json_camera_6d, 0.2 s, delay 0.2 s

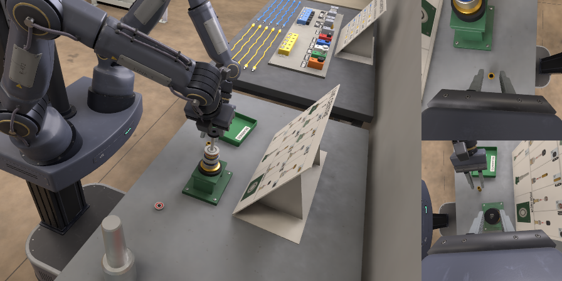R 9 -30 877, 12 38 92, 92 30 -25, 35. L -4 -14 1098, -26 95 19, -92 -30 24, 36. Base. Camera 747, 8 -77 -64
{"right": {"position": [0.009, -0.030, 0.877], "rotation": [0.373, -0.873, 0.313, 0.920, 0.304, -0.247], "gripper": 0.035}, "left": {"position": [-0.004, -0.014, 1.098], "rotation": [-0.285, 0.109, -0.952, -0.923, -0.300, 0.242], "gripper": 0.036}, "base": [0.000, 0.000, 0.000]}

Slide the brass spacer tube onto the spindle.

{"right": {"position": [0.008, -0.027, 0.880], "rotation": [0.372, -0.874, 0.313, 0.920, 0.303, -0.247], "gripper": 0.000}, "left": {"position": [-0.004, -0.014, 1.098], "rotation": [-0.286, 0.111, -0.952, -0.923, -0.300, 0.242], "gripper": 0.036}, "base": [0.000, 0.000, 0.000]}
